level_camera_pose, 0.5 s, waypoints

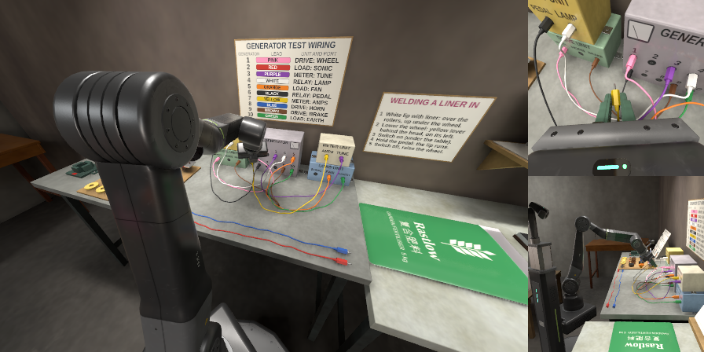R -54 373 665, -10 79 61, 99 0 15, 15. Base. Head -42 34. Camera 500, 0 57 82, 100 0 0
R487593416490579561599500515015 B500500500 E500500

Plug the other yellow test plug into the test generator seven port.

R499599424512579560598500480000 E502501
